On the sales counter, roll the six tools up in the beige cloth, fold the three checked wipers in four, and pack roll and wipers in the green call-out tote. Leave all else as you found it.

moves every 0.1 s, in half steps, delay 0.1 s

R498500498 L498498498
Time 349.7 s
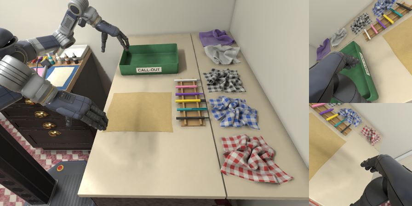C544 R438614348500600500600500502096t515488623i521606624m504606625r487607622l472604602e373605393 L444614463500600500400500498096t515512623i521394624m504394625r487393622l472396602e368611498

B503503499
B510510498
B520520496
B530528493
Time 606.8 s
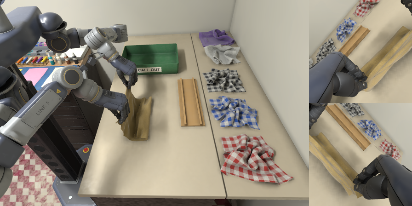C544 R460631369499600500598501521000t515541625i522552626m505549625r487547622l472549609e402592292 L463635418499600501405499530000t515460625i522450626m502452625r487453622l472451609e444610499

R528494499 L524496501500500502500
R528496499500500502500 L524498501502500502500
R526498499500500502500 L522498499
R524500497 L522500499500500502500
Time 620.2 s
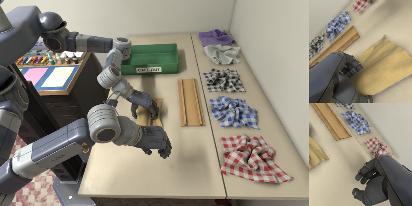C544 R491634333500600500592500538017t515531624i521563625m504562626r487563622l472564609e398603291 L479658390501600500400501506056t515490624i521420625m504419625r487422622l473421609e450616470

Lt500495500i500505500m500505500r500505500l500505500
Lt500495500i500505500m500505500r500505500l500505500
Lt500495500i500505500m500505500r500505500
L496504504t500499500i500505500m500504500r500506500l500505500
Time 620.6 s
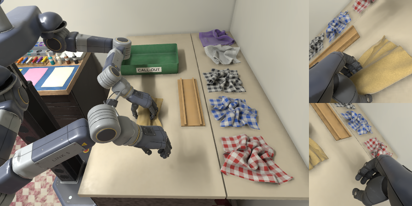C544 R491634333500600500592500538017t515531624i521563625m504562626r487563622l472564609e398603291 L479658390501600500400501506049t515488624i521424625m504424625r487426622l473427609e450616470

Li500505500m500505500r500506500l500505500
Lt500499500i500505500m500505500r500506500l500505500
L496504502i500506500m500505500r500506499l500505500
Li500506500m500505500r500507499l500505500
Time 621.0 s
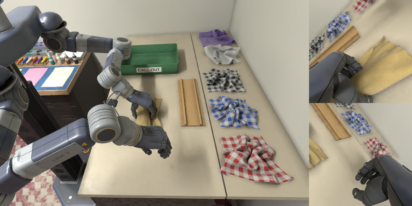C544 R491634333500600500592500538017t515531624i521563625m504562626r487563622l472564609e398603291 L479658390501600500400501506049t516492624i521427626m504428625r487431622l473433609e450616471

Lt499497500i500506500m500505500r500507499l500505500
L496504502i500507500m500506500l500505500
Lt499496500i500508500m500506500r501506500l500505500
L496502502t499497500i500506499m500506499r501506500l500505500
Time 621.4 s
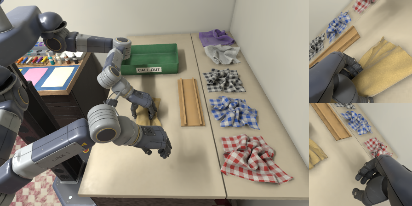C544 R491634333500600500592500538017t515531624i521563625m504562626r487563622l472564609e398603291 L479657390501600500400501506049t515494624i521430626m504432626r487435622l472438609e450616471

Li500503499m500507499r500506500l500505500
Lt500496500m500507499r500507499l500505500
Lr500508499l500505500
L496504504t500490500i500505499m500502499r501502499l500495500
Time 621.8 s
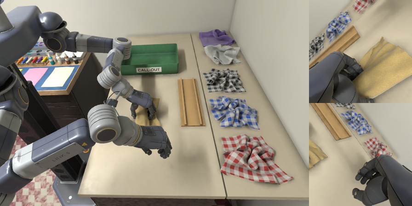C544 R491634333500600500592500538017t515531624i521563625m504562626r487563622l472564609e398603291 L479657390501600500400501506049t516498624i521432626m504436626r487440623l472444609e450616470

Lt499481500i500509498m501504498l500494500
Lt500473498i500512497m501505497
L498502502t500472497i500513496m500507497r500504498
Lt500472497i499514496m500508497l500501500
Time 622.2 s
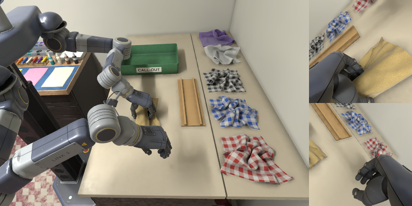C544 R491634333500600500592500538017t515531624i521563625m504562626r487563622l472564609e398603291 L479658390501600500400501506045t517495624i521433626m504436625r488439622l472439609e450616471

Lt500472497i499515496r500504498l500502500
hold
Lm501509498
hold
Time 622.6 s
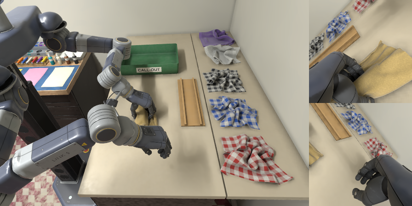C544 R491634333500600500592500538017t515531624i521563625m504562626r487563622l472564609e398603291 L479658390501600500400501506046t518496624i521434626m504435626r487439622l472441609e450616470

L498504502r501503499
Ll500501500
L496504502t499470497
Li500514496m500510496r500503499
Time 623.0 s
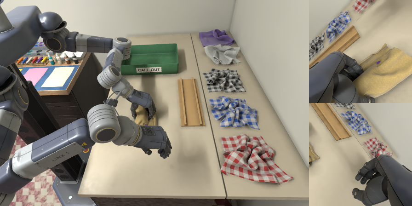C544 R490634333500600500592500538017t515531624i521563625m504562626r487563622l472564609e398603291 L479657390501600500400501506045t518495624i521435625m504436626r488439622l472441609e450616470

hold
hold
L496502502
hold
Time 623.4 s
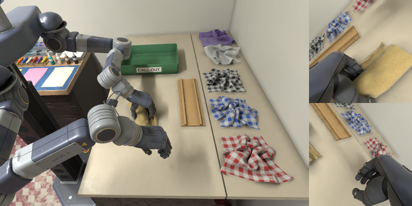C544 R491634333500600500592500538017t515531624i521563625m504562626r487563622l472564609e398603291 L479658390501600500400501506046t519496624i521435626m504435626r487438622l472442609e450616470

L496504502
hold
hold
hold
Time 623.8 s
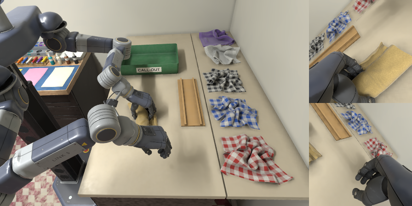C544 R491634333500600500592500538017t515531624i521563625m504562626r487563622l472564609e398603291 L479658390501600500400501506045t519495624i521435626m504436626r487438622l472442609e450616470

hold
hold
hold
hold
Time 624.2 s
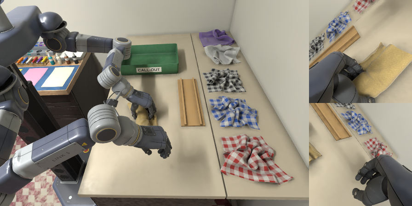C544 R491634333500600500592500538017t515531624i521563625m504562626r487563622l472564609e398603291 L479658390501600500400501506045t519495624i521435626m504436626r487438622l472442609e450616470

hold
hold
Lm501511497
hold
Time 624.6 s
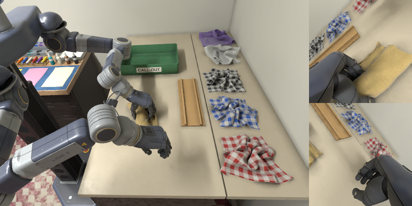C544 R490634333500600500592500538017t515531624i521563625m504562626r487563622l472564609e398603291 L479658390501600500400501506043t518494624i521436626m504436626r487438622l472442609e450616470

Lt499477496i499512497m500509499l501504500
Lt499487497m500507499l501507500
Lt499487497i499510498m500507499
Li500510498m500506499l501507499
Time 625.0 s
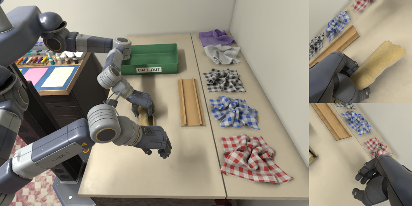C544 R491634333500600500592500538017t515531624i521563625m504562626r487563622l472564609e398603291 L478658390500600500400500506012t517474623i520446624m504448624r488441621l472446610e450616470

Lt499489498m500505499
Lt499485497i500511498m500506499l501503499
Lt499481495i499512496m501507498r500501500l502503499
Lt499479495i499513496m501507498
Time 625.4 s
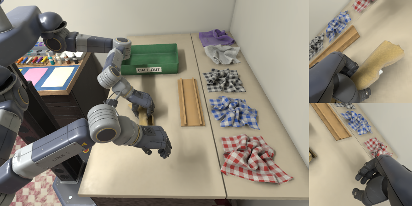C544 R491634333500600500592500538017t515531624i521563625m504562626r487563622l472564609e398603291 L479658390501600500400501506011t517476624i521449625m504452624r488442621l471448610e450616470

Lt500478494i499513495m501507498
Lt500477494i499513495m500506498r500501500
Lt500476493i498513495
Lt500475493
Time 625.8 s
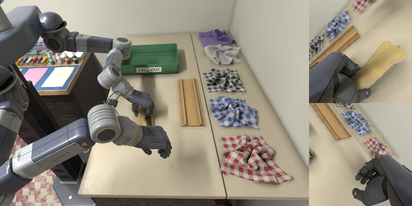C544 R491634333500600500592500538017t515531624i521563625m504562626r487563622l472564609e398603291 L479658390501600500400501506008t518477624i523452625m504455624r488443621l471449609e450616470

Lr500501500
Lt500473493
hold
Lr500501500
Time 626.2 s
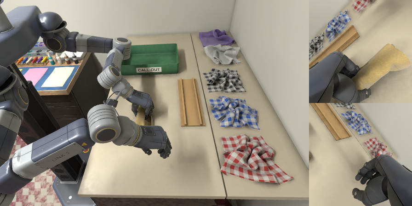C544 R490634333500600500592500538017t515531624i521563625m504562626r487563622l472564609e398603291 L478658390500600500400500506008t517477624i524453625m504456624r488444621l471449610e450616470

hold
hold
Lr500501500
hold
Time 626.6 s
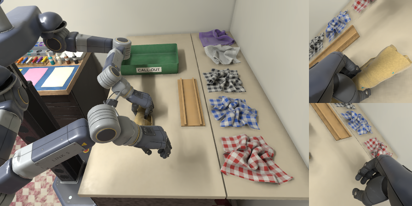C544 R491634333500600500592500538017t515531624i521563625m504562626r487563622l472564609e398603291 L478658390500600500400500506007t517476624i524453625m504455624r488444621l472449610e450616470

hold
Lr500501500
hold
hold
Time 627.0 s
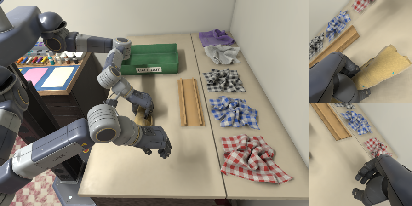C544 R490634333500600500592500538017t515531624i521563625m504562626r487563622l472564609e398603291 L478658390500600500400500506006t517475624i524453625m504455624r488445621l472449609e450616470

Lr500501500
hold
hold
Lr500501500
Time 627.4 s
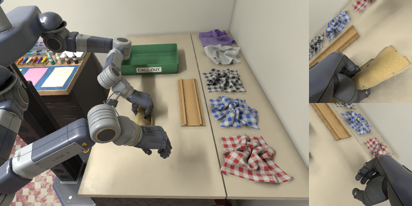C544 R491634333500600500592500538017t515531624i521563625m504562626r487563622l472564609e398603291 L478658390500600500400500506006t517476624i524453625m504456624r488446621l472449609e450616470

hold
hold
Lr500501499
hold
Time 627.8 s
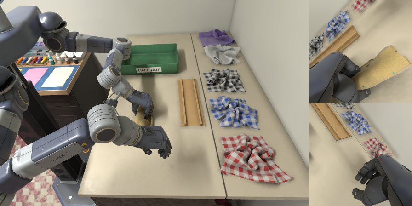C544 R491634333500600500592500538017t515531624i521563625m504562626r487563622l472564609e398603291 L478658390500600500400500506006t517476624i524453625m504456624r488446621l472449609e450616470

hold
hold
hold
hold
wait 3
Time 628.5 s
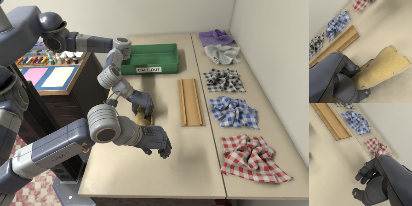C544 R491634333500600500592500538017t515531624i521563625m504562626r487563622l472564609e398603291 L478658390500600500400500506006t517476624i524453625m504456624r488447620l472449609e450616470

hold
hold
hold
hold
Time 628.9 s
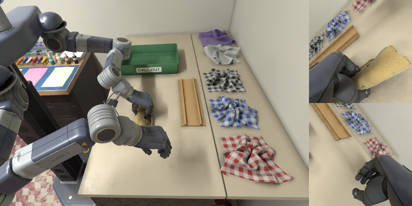C544 R491634333500600500592500538017t515531624i521563625m504562626r487563622l472564609e398603291 L478658390500600500400500506006t517476624i524453625m504456624r488447620l472449609e450616470

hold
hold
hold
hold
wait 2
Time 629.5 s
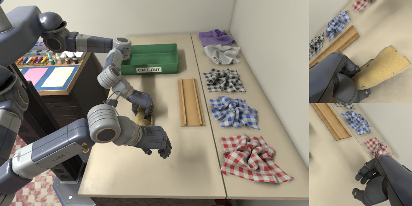C544 R491634333500600500592500538017t515531624i521563625m504562626r487563622l472564609e398603291 L478658390500600500400500506006t517476624i524453625m504456624r488447620l472449609e450616470

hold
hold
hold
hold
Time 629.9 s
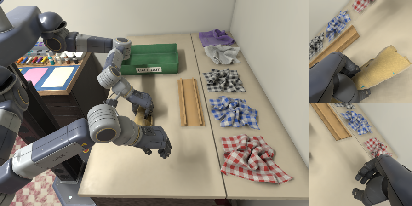C544 R491634333500600500592500538017t515531624i521563625m504562626r487563622l472564609e398603291 L478658390500600500400500506006t517476624i524453625m504456624r488447620l472449609e450616470

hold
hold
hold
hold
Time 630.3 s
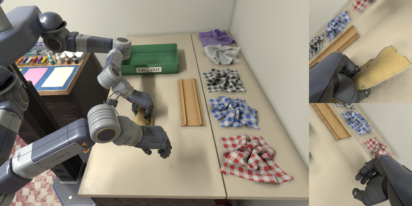C544 R491634333500600500592500538017t515531624i521563625m504562626r487563622l472564609e398603291 L478658390500600500400500506006t517476624i524453625m504456624r488447620l472449609e450616470

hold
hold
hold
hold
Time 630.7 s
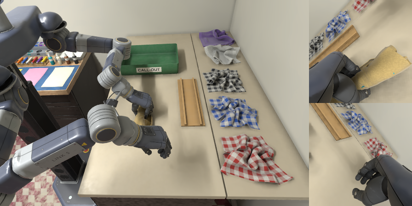C544 R491634333500600500592500538017t515531624i521563625m504562626r487563622l472564609e398603291 L478658390500600500400500506006t517476624i524453625m504456624r488447620l472449609e450616470

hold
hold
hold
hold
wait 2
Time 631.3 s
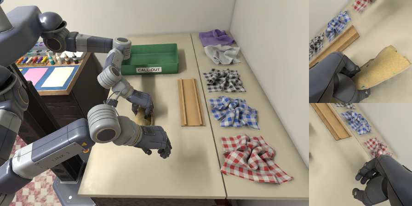C544 R491634333500600500592500538017t515531624i521563625m504562626r487563622l472564609e398603291 L478658390500600500400500506006t517476624i524453625m504456624r488447620l472449609e450616470

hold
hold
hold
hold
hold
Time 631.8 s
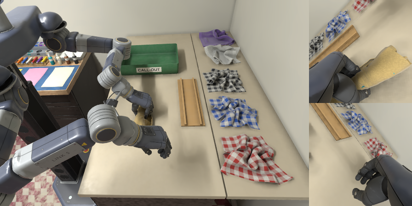C544 R491634333500600500592500538017t515531624i521563625m504562626r487563622l472564609e398603291 L478658390500600500400500506006t517476624i524453625m504456624r488447620l472449609e450616470

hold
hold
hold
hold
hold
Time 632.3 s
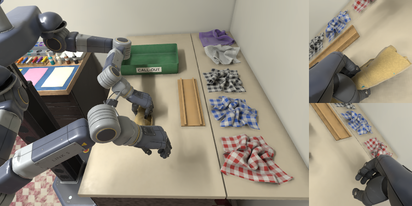C544 R491634333500600500592500538017t515531624i521563625m504562626r487563622l472564609e398603291 L478658390500600500400500506006t517476624i524453625m504456624r488447620l472449609e450616470

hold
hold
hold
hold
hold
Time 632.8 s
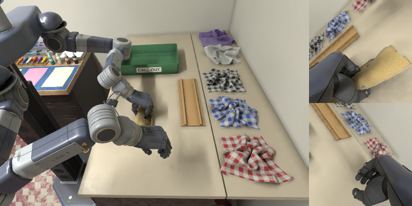C544 R491634333500600500592500538017t515531624i521563625m504562626r487563622l472564609e398603291 L478658390500600500400500506006t517476624i524453625m504456624r488447620l472449609e450616470

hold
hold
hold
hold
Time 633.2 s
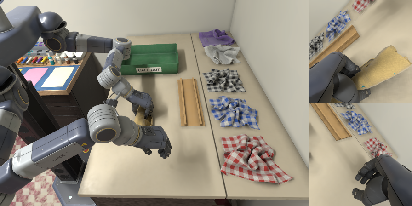C544 R491634333500600500592500538017t515531624i521563625m504562626r487563622l472564609e398603291 L478658390500600500400500506006t517476624i524453625m504456624r488447620l472449609e450616470

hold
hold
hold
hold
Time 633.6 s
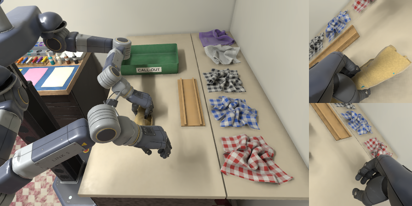C544 R491634333500600500592500538017t515531624i521563625m504562626r487563622l472564609e398603291 L478658390500600500400500506006t517476624i524453625m504456624r488447620l472449609e450616470

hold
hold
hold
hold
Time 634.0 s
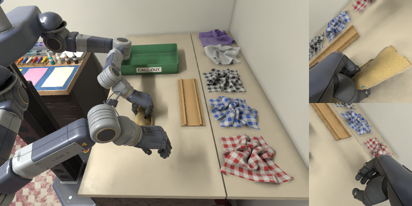C544 R491634333500600500592500538017t515531624i521563625m504562626r487563622l472564609e398603291 L478658390500600500400500506006t517476624i524453625m504456624r488447620l472449609e450616470

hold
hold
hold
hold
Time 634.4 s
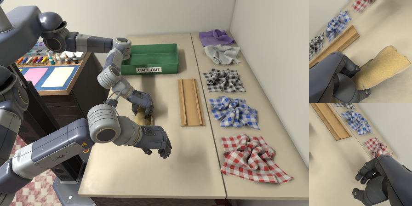C544 R491634333500600500592500538017t515531624i521563625m504562626r487563622l472564609e398603291 L478658390500600500400500506006t517476624i524453625m504456624r488447620l472449609e450616470

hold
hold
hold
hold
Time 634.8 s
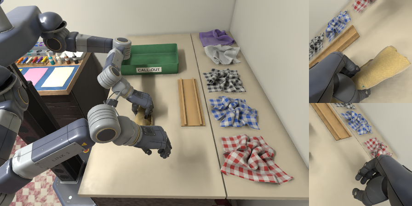C544 R491634333500600500592500538017t515531624i521563625m504562626r487563622l472564609e398603291 L478658390500600500400500506006t517476624i524453625m504456624r488447620l472449609e450616470

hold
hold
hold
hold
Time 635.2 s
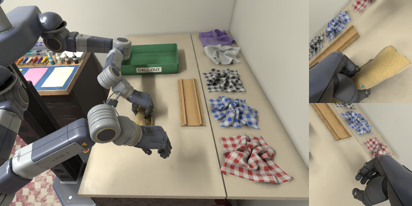C544 R491634333500600500592500538017t515531624i521563625m504562626r487563622l472564609e398603291 L478658390500600500400500506006t517476624i524453625m504456624r488447620l472449609e450616470

L498498502
L498496502t500478495i495509496m500503499r500500501
L498492502t500480495i496508496m500502499r500499501
L498488502t500482496
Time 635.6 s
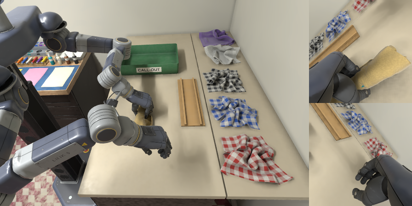C544 R491634333500600500592500538017t515531624i521563625m504562626r487563622l472564609e398603291 L478658390500600500400500506006t517475624i522452625m504456624r488446621l472449609e450616470

L496484504t500483496i499509496r500501500
L496482504t500484497i498508497m501501500r500501500
L498480502498500498500t499485497
L496476502t499486497
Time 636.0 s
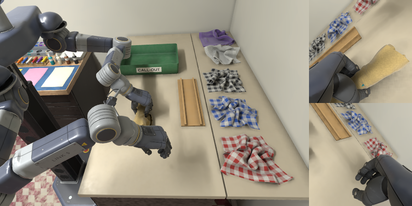C544 R491634333500600500592500538017t515531624i521563625m504562626r487563622l472564609e398603290 L478654390501600500400501506006t517474624i522451625m504455625r488447621l472449609e451615470

L496472504500498496500i498508497
L496472502500498494500
L494470502498500492500t499486497
L492466502498500490500e504480500
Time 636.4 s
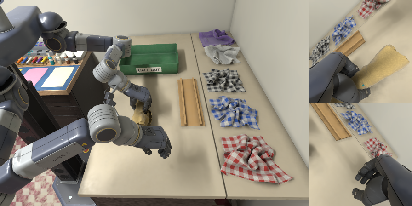C544 R491634333500600500592500538017t515531624i521563625m504562626r487563622l472564609e398603291 L478649390504600500400504505007t517475624i521451625m505455625r488447621l472450609e451613470

L492464504500500490500l500501500
L492468504500500492500
L494472502498500492500
L494476502498500494500
